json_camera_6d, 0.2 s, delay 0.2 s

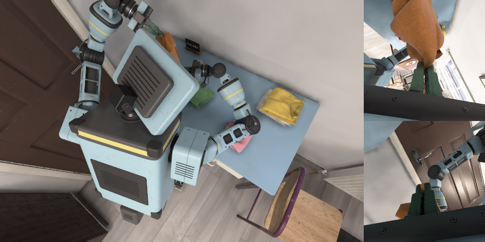R -18 -267 901, -98 -7 19, -17 82 -55, 3. L -92 -365 726, 77 52 36, 63 -70 -34, 5. Base. Camera 1746, -10 -38 -92
{"right": {"position": [-0.018, -0.267, 0.901], "rotation": [0.112, 0.567, 0.816, -0.166, 0.820, -0.547], "gripper": 0.003}, "left": {"position": [-0.092, -0.365, 0.726], "rotation": [-0.077, -0.491, 0.868, 0.629, -0.700, -0.340], "gripper": 0.005}, "base": [0.000, 0.000, 0.000]}

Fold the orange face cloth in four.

{"right": {"position": [-0.018, -0.267, 0.902], "rotation": [0.112, 0.567, 0.816, -0.166, 0.820, -0.548], "gripper": 0.005}, "left": {"position": [-0.092, -0.365, 0.726], "rotation": [-0.076, -0.492, 0.867, 0.630, -0.698, -0.340], "gripper": 0.005}, "base": [0.000, 0.000, 0.000]}
